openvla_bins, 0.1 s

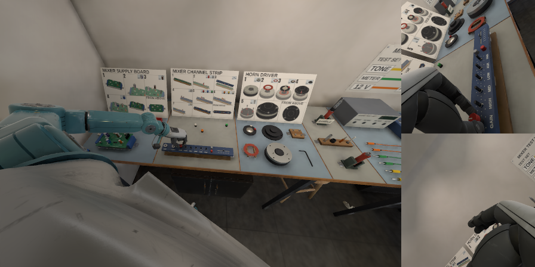R 478 60 200, -82 -50 29, 57 -64 51, 96, tips 15 -12 123, 21 106 124, 4 106 125. L -104 60 702, 0 63 77, -91 32 -26, 3, tips 16 -34 124, 16 -58 126, 6 -45 62. Base. Head 35 50. Camera 640, 0 -64 -77

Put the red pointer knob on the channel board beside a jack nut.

128 128 128 128 128 128 255 128 128 128 128 128 128 128 128 128 128 128 128 128 128 128 10 127 129 128 128 126 128 128 128 128 128 128 128 128 128
